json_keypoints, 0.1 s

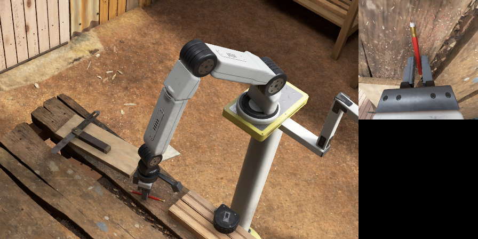R 478 -110 14, 0 0 -100, 90 44 0, 13. Camera 1347 588 1519, -57 -40 -72, -66 74 11
{"arm": {"points": [479.0, -109.7, 134.1, 463.8, -117.1, 14.2, 493.2, -102.5, 14.0]}}

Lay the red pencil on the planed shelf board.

{"arm": {"points": [479.0, -110.2, 133.8, 469.2, -114.4, 13.9, 487.4, -105.4, 13.8]}}
